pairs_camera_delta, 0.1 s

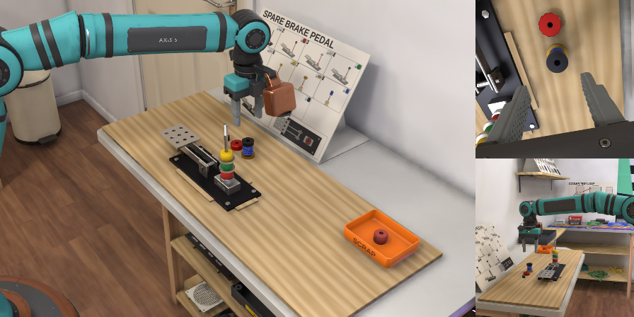R 25 -104 1468, 0 82 57, 81 -34 48, 56. Camera 887, -1 -82 -57

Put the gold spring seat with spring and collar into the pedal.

position x=+2 y=+29 z=+26 rotation rx=+0.2 ry=+0.2 rz=-0.2
